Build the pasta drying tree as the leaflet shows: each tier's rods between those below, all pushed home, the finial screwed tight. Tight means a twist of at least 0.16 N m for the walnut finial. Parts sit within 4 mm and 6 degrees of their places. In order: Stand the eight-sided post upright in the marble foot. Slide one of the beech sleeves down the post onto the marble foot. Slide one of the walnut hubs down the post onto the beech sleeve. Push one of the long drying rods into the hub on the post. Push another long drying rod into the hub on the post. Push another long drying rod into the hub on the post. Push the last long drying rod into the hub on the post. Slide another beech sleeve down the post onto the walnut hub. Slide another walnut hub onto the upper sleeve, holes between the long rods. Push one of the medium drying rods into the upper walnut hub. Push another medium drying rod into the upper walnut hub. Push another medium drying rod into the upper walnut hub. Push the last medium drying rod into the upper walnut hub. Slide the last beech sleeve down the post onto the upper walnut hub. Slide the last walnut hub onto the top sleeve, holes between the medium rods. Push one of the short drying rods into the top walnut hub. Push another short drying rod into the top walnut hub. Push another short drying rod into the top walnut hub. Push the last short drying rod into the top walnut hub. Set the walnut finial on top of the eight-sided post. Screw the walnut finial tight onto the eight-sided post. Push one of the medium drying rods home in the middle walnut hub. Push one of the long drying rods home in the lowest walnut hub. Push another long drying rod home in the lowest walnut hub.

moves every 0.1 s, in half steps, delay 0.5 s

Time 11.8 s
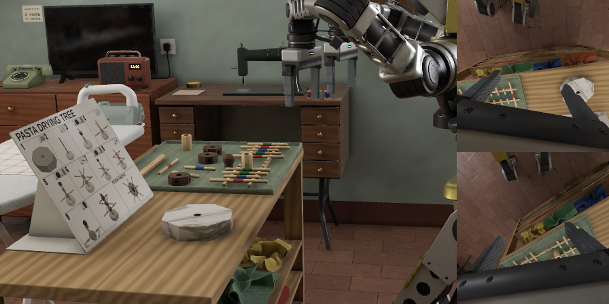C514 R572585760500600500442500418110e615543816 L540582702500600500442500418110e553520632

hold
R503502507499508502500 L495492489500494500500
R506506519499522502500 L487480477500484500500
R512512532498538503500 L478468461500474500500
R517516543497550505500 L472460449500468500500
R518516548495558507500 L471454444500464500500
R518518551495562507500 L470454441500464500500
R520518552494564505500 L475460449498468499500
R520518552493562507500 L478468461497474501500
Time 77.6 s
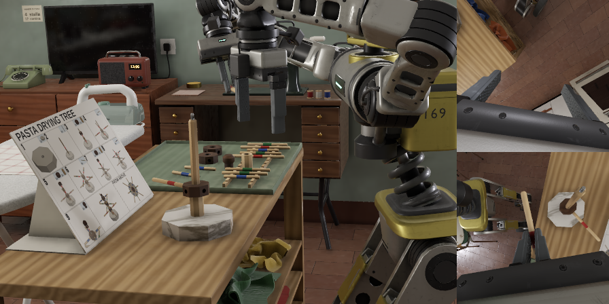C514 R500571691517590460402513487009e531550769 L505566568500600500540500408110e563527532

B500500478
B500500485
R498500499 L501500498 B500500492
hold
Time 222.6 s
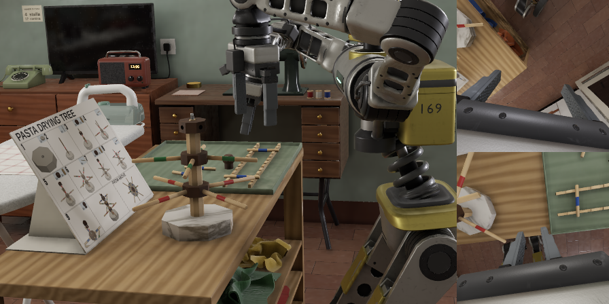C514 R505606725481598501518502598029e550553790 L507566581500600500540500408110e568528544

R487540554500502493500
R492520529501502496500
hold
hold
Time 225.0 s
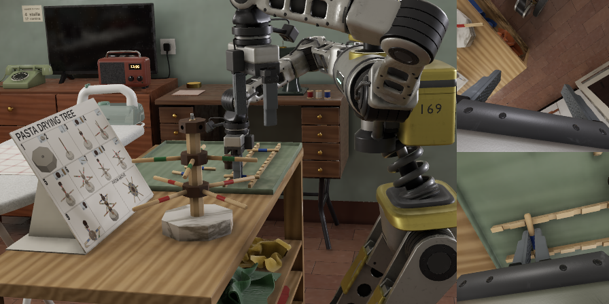C514 R500644757500600500523500597009e557564793 L507566581500600500540500408110e568528544

R495430448500480500500e476478493
R490430423500472500500e453472487
R490436406501468498500e434470479
R488440397501464498500e419462466
R488440397500464500500
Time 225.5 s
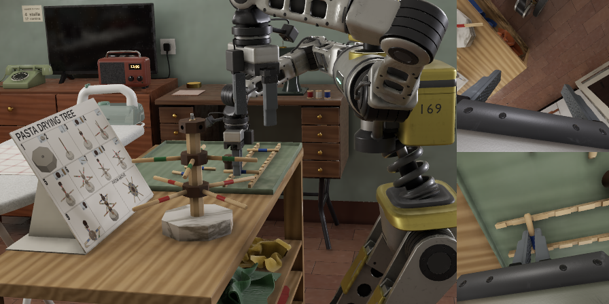C514 R500638756499600500523500597009e559563794 L507566581500600500540500408110e568528544

R488438397498464499500
R488438397498464499500
R486440396498464499500
R488440397500464500500e430454428
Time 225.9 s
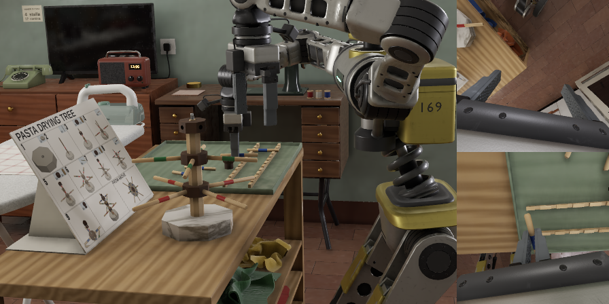C514 R498624741499600500504500600009e549558791 L507566581500600500540500408110e567527544

R488440397499464502500e438454424
R488440397499464502500e445460421
R489442403498466499500e453464420
R489446410498468499500
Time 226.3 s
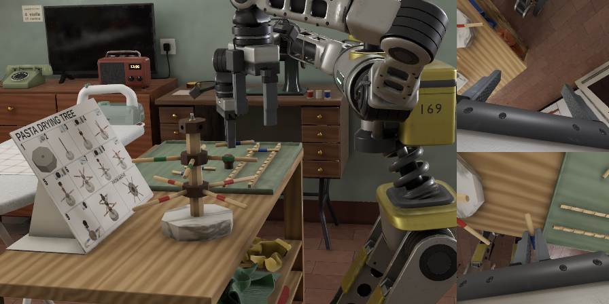C514 R495611719500600500477500597009e532549781 L507566581500600500540500408110e568527544

R491456428500476500500
R493470449499482502500
R496486473
R500496493
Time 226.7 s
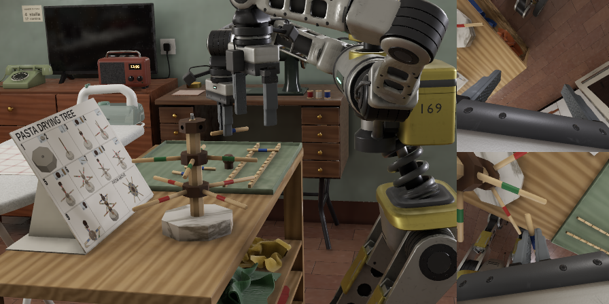C514 R493598697499600501452499588009e518540764 L507566581500600500540500408110e568527544

hold
hold
hold
R495500497
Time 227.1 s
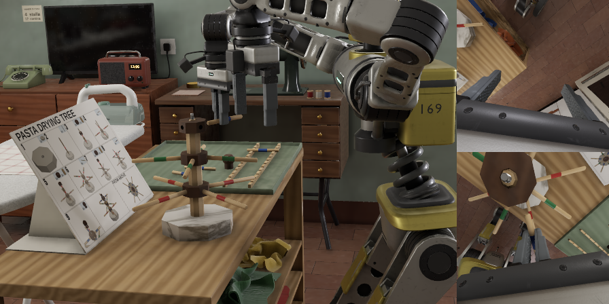C514 R491588681500600500436500577009e512535750 L507566581500600500540500408110e568527544

R492500494
R490502493
R490502493
R490500493
R492500494
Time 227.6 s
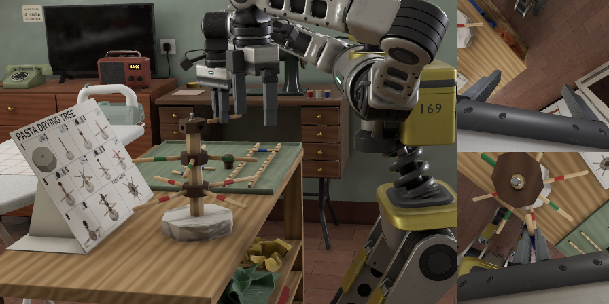C514 R491588680499600500435500576009e512534750 L507566581500600500540500408110e568527544

R490500493
R490500493
R491500492
R491500492
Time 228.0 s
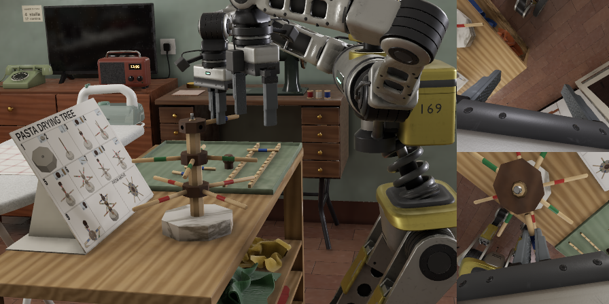C514 R489588679500600500436500576009e511535748 L507566581500600500540500408110e568528544

R490500493
R492500494500498500500
R493500493
hold
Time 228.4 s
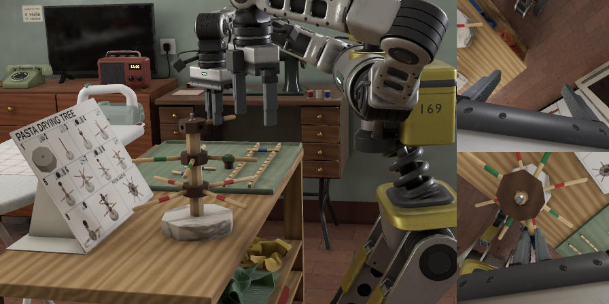C514 R487588677500600500435500576009e510535746 L507566581500600500540500408110e568528544

R497500498
hold
R500500500
R500500500500500500515
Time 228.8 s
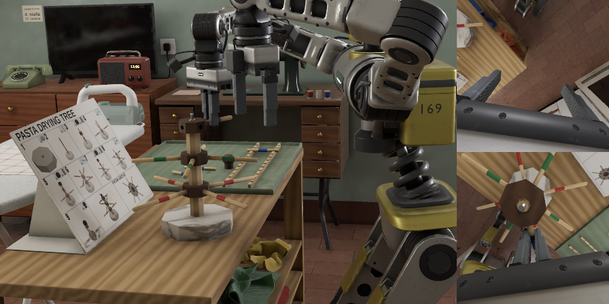C514 R485588676500600500435500576009e509535744 L507566581500600500540500408110e568528544

hold
hold
hold
R502496501
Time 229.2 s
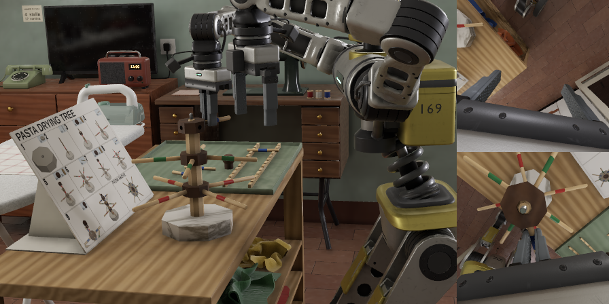C514 R484588675500600500435500576009e509535743 L507566581500600500540500408110e568528544

R507480505
R510462507
R512452511
R512452511
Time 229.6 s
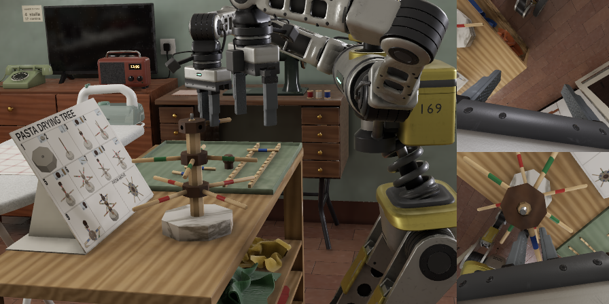C514 R484588675500600500435500576024e509535743 L507566581500600500540500408110e568528544

R507470507
R503490502
hold
hold
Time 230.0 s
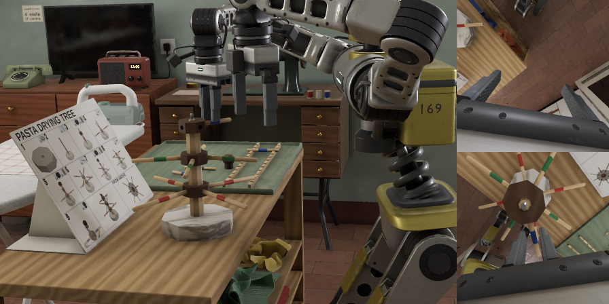C514 R485584676499600500435500576024e510533744 L507566581500600500540500408110e568528544

R494512523500490500500
R489526548500476500500
R482540575500462500500
R479548590500452500500
R478554599501448498500e528544575
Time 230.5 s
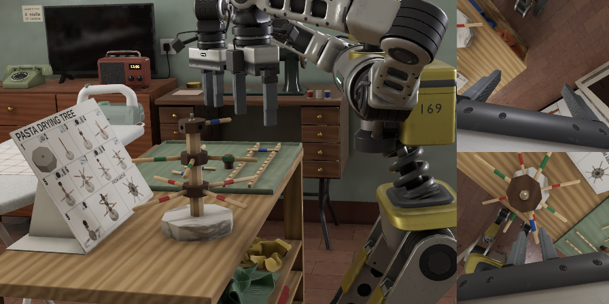C514 R487577678500600500435500576024e512531745 L507566581500600500540500408110e568528544

R476556602501446498500e535542573
R476556602500444500500
R475556604502444501500
R475554604502444501500
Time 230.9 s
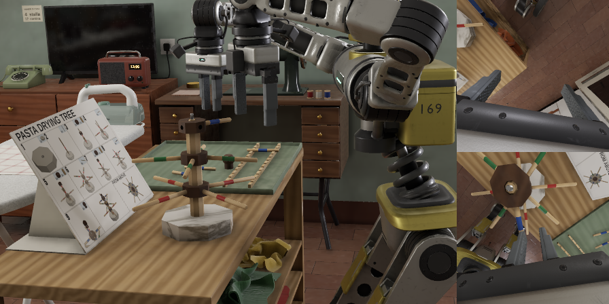C514 R484583689500600499421500561024e514538757 L507566581500600500540500408110e568528544

R476554605500446500505
R476556605500446500500
R476556602502444501500
R476556602502444501500e531524526
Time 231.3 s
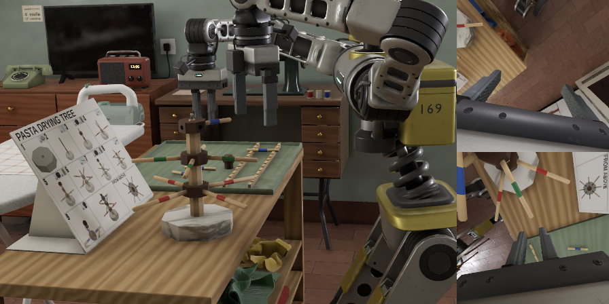C514 R480594708500600499405500530024e520545769 L507566581500600500540500408110e568528544

R476554605502444501500e527520521
R476554605500444500500e525518517
R476556602500444500500
R477552598502448501500
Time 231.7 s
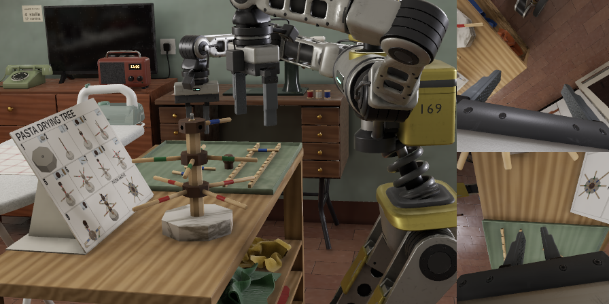C514 R475606731500600499401500490029e529554779 L507566581500600500540500408110e568528544

R478548592502452501500
R484538574502460501500
R488528550500470500500
R493514524500484500500
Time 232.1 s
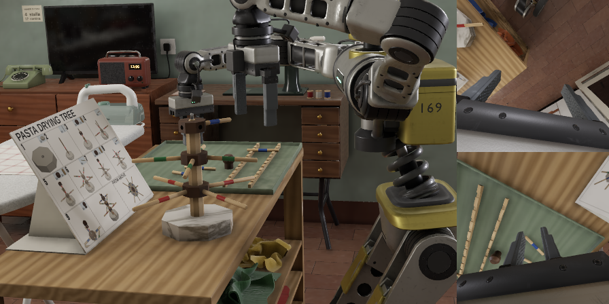C514 R470618753500600500413500451029e535559784 L507566581500600500540500408110e568528544

hold
R500498500502500501500
hold
R500504500
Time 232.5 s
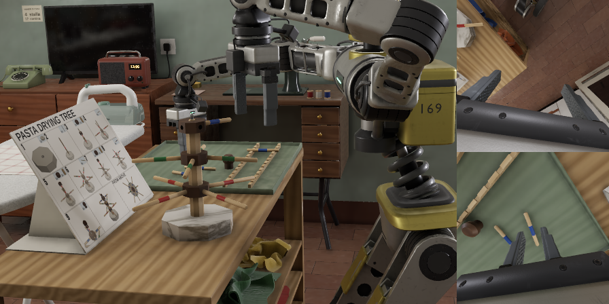C514 R465628772500600500435500424029e536563785 L507566581500600500540500408110e568527544

R498524499
R498546496
R499556497
R500556500
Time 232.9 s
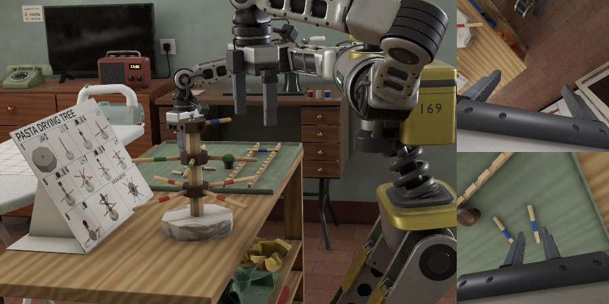C514 R465630776500600500440500420029e535564784 L507566581500600500540500408110e568527544

R500546500
R498532499
R500516500
R500506500
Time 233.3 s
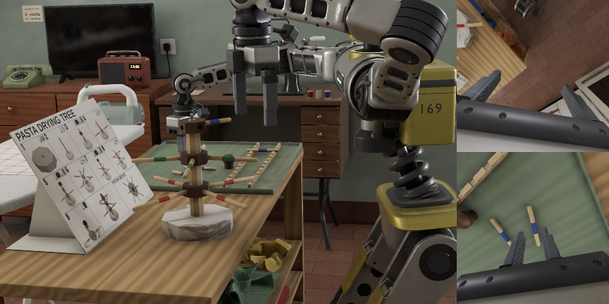C514 R464636775500600500440500420029e534567784 L507566581500600500540500408110e568527544

hold
hold
R500500500500500500471
hold
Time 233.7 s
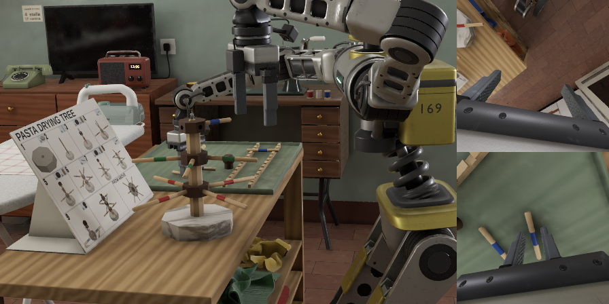C514 R464644775500600500440500420029e533569783 L507566581500600500540500408110e568527544

hold
hold
hold
hold
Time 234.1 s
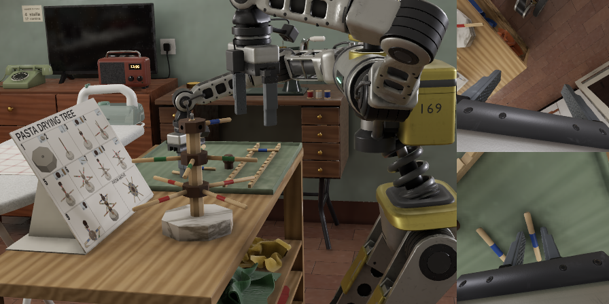C514 R464645775500600500440500420029e533570783 L507566581500600500540500408110e568527544

R501474498
R500446493
R499430470500502500500e502470504
R498432443500504500500e496468499
R498436418500506500500
R497442401500508500500
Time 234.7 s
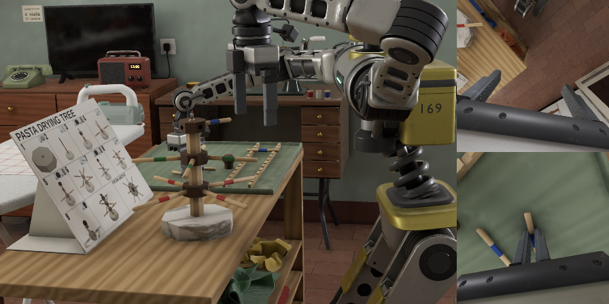C514 R464645775500600500440500420009e533570783 L507566581500600500540500408110e568527544

R497444391498508499500
R497444391498508499500
R497446391500506500500
R497446391500506500500
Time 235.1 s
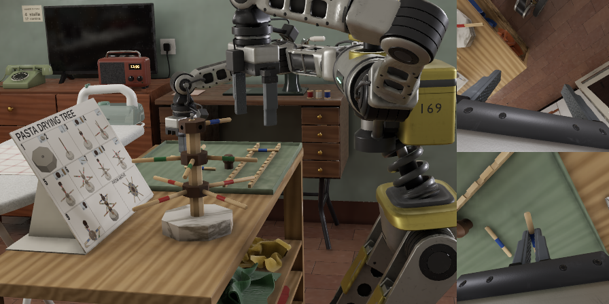C514 R464631767500600501438500421009e534564783 L507566581500600500540500408110e568527544

R497444391498508499500e456470455
R497444391498508499500e454466447
R497444391500508500500
R496446393500508500500
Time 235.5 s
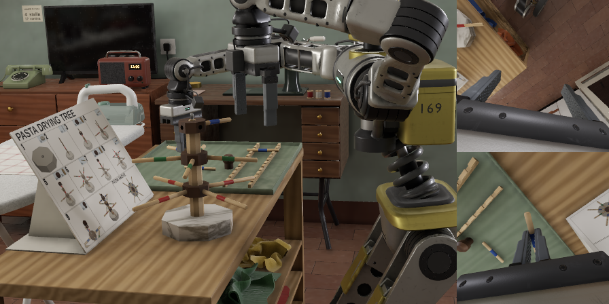C514 R463619744500600500434500425009e528560779 L507566581500600500540500408110e568527544

R496444393500506500500
R499446392500506500500
R499446395500508500500
R498450404499508502500
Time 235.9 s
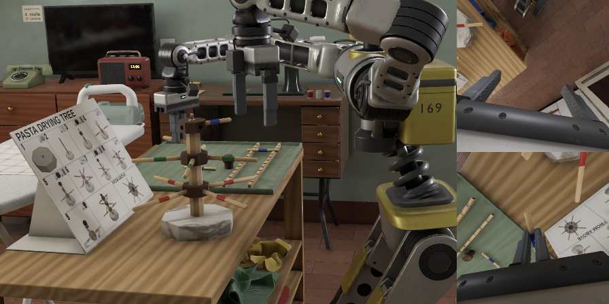C514 R463607721500600500430500429009e519554770 L507566581500600500540500408110e568527544

R497462423
R497474447500502500500
R499486473498502499500
hold
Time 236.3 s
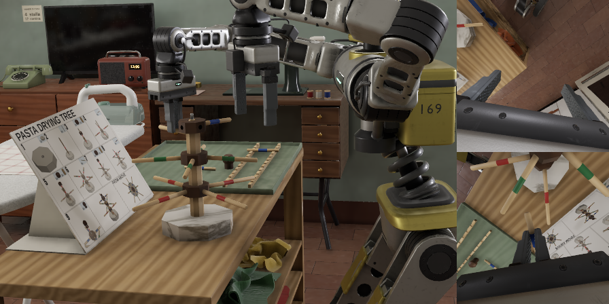C514 R462595698500600501426501433009e509548754 L507566581500600500540500408110e568527544

hold
hold
R500500500
R502500497
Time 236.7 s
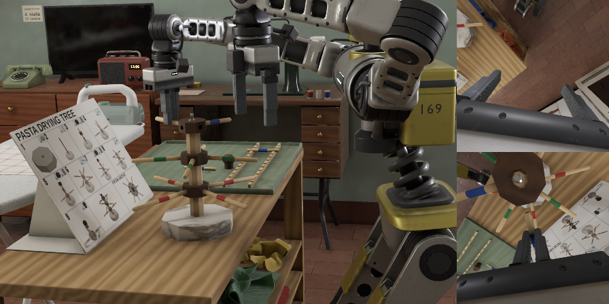C514 R462587683500600501424501435009e505543740 L507566581500600500540500408110e568528544

R505500493
R507500490
R507500490
R508500491
R508500491
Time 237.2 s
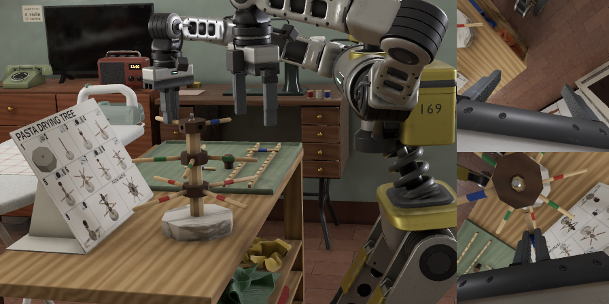C514 R462587683500600500424500435009e505543740 L507566581500600500540500408110e568528544

R507500490
R507500490
R508500491e501490496
R508500491
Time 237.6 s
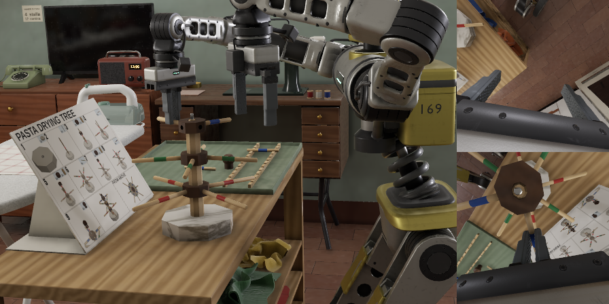C514 R463587681500600500424500435009e505543739 L507566581500600500540500408110e568528544

R508502491
R510502490500498500500
R499502502
R493500507
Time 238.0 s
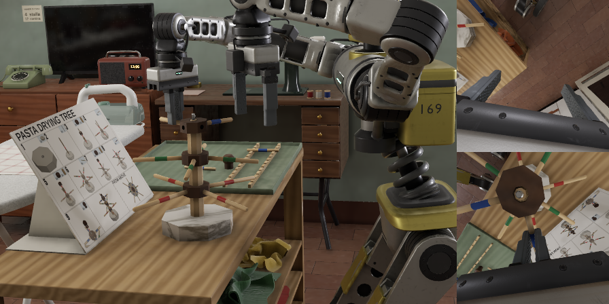C514 R465587679500600500424500435009e505543738 L507566581500600500540500408110e568528544

R495500507500502500500
R500500500
hold
hold
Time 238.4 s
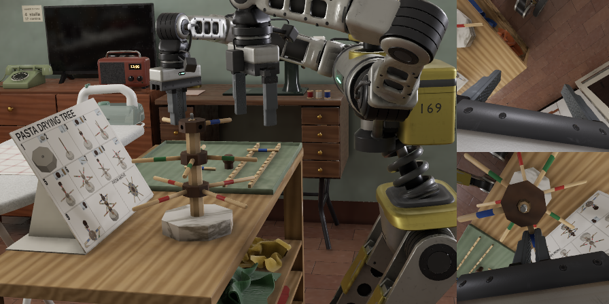C514 R467587677500600500424500435009e505541738 L507566581500600500540500408110e568527544

R501500498
R503500495
R507500493500498500500
R508500491
R508500491
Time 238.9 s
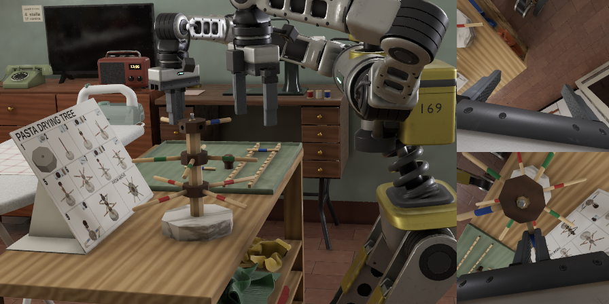C514 R466587678500600500424500435009e505541738 L507566581500600500540500408110e568527544

R507500490
R505500493
hold
hold
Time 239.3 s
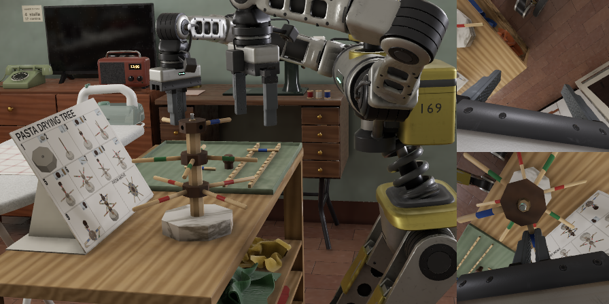C514 R467587677500600500424500435009e505541738 L507566581500600500540500408110e568527544

R497502505
R492502512
R492502512
R497500505
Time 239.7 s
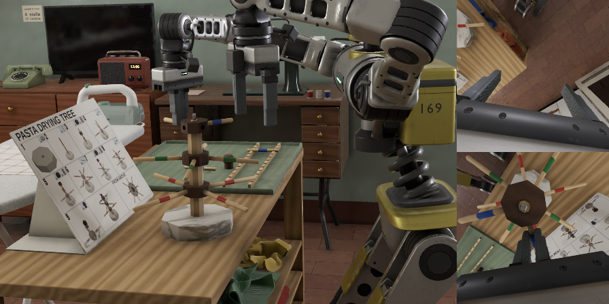C514 R468587676500600500424500435009e505541737 L507566581500600500540500408110e568527544

hold
hold
R500500500501500498515
hold
hold
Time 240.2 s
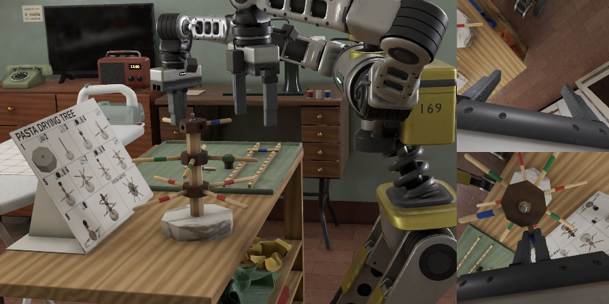C514 R467587677500600500424500435009e505541738 L507566581500600500540500408110e568527544

R498488503
R494470508
R490454510
R489450512
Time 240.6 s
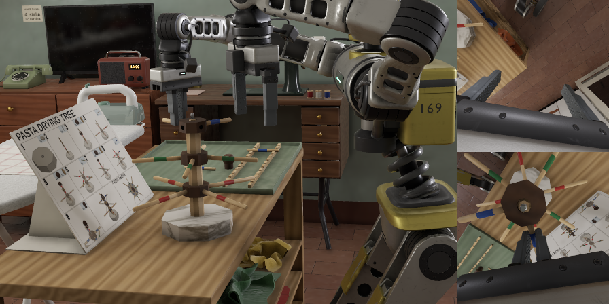C514 R467587677500600500424501435024e505541737 L507566581500600500540500408110e568527544

R492462509
R497484505
hold
R500500500
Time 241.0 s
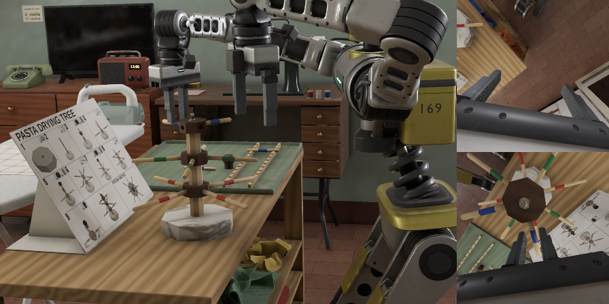C514 R466583678501600500424501435024e505539737 L507566581500600500540500408110e568527544

hold
R501508516
R503520541499496502500
R505534574499492502500
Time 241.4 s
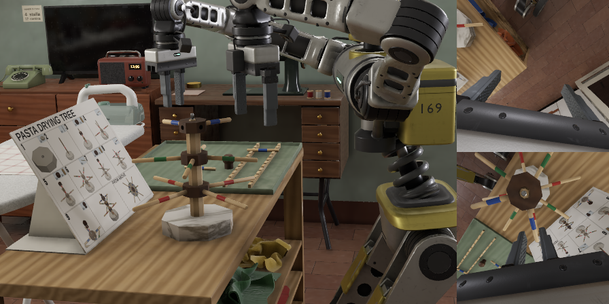C514 R464577680501600500424501435024e506537736 L507566581500600500540500408110e568527544

R507546599500488500500
R511554612501486498500
R510556616500486500500
R510556616500486500500e549530587
R510556616501486498500
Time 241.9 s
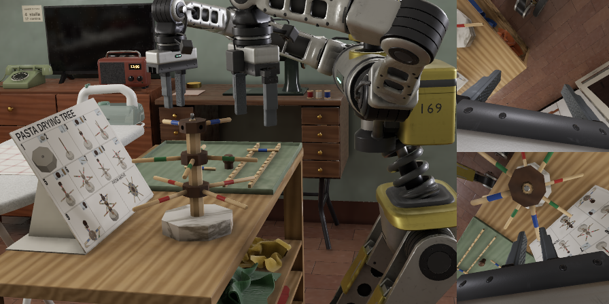C514 R465578684500600500425500434024e507538741 L507566580500600500540500408110e568527544

R510554616501486498500
R512556617500486500505
R512556617500486500500
R510556616500486500500
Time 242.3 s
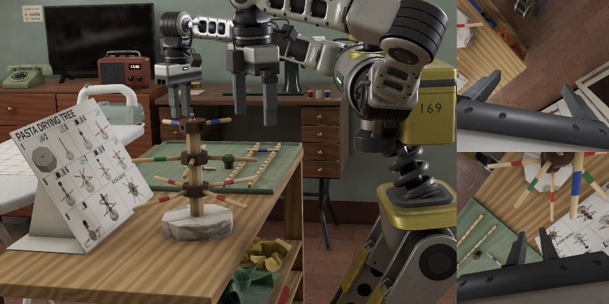C514 R467589706500600500432500427024e513546760 L507566581500600500540500408110e568527544

R510556616500488500500
R510556616500488500500
R510554616502486501500e547516527
R510554616502486501500e543512522
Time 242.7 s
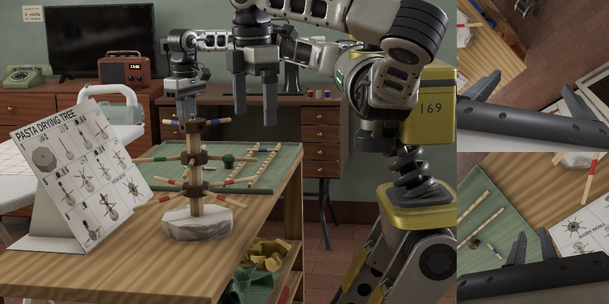C514 R469601731500600500440500420024e525553776 L507566581500600500540500408110e568527544

R510554616500486500500
R511554612501486498500
R508546595503488499500
R507534571502492501500
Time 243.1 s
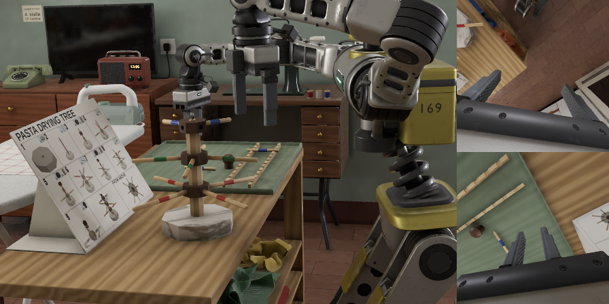C514 R471613756500600499448499415029e537559785 L507566581500600500540500408110e568527544

R503518541502494501500
R500506517
R498502503500500500500
hold
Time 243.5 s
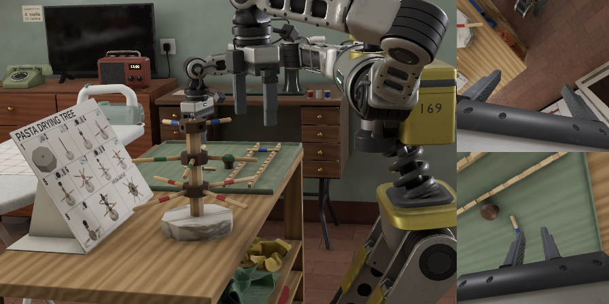C514 R473625781500600499457500410029e545563789 L507566581500600500540500408110e568527544

hold
R501514498
R501536498
R501554498
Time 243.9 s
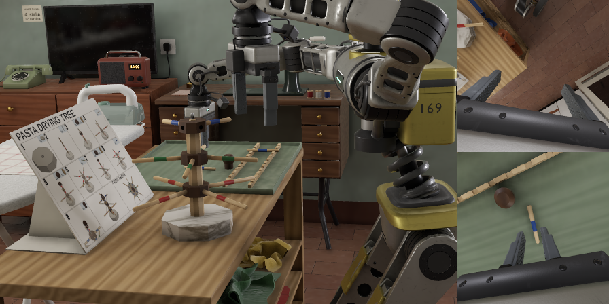C514 R474630791500600500461500408029e546564790 L507566581500600500540500408110e568527544

R500558500
R500550500
R500538500
R500522500
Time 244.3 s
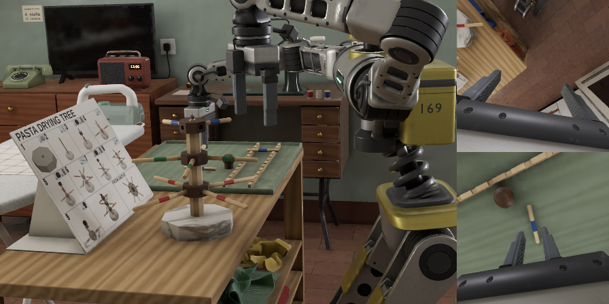C514 R474631791500600500461500408029e546565789 L507566581500600500540500408110e568527544

R500508500
hold
R500500500500500500471
hold
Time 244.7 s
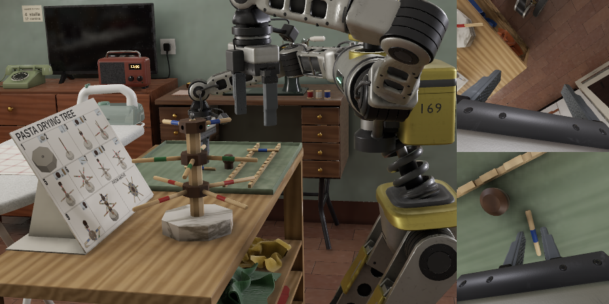C514 R474642791500600500461500408029e544568789 L507566581500600500540500408110e568527544

hold
hold
hold
hold
